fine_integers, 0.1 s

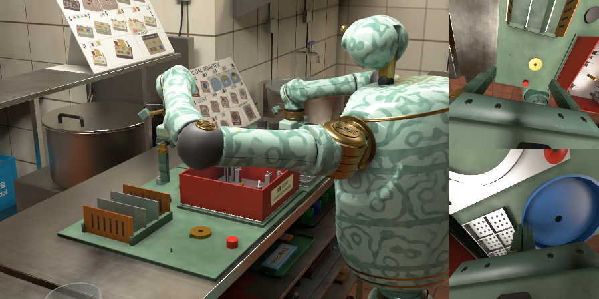R 516 -274 914, 0 0 -100, 1 -100 0, 1. L 454 341 1057, -1 0 -100, 17 -99 -1, 110. Base. Camera -484 1322 1567, 60 -74 -32, -78 -63 -1
51559,-27410,91435,-31407,-211,38,98,45359,34057,105689,-31254,-2655,139,11000,0,0,0

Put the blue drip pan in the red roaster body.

50981,-24710,96682,-31375,-1444,47,6,45357,34086,105675,-31258,-2655,133,11000,-2,0,0
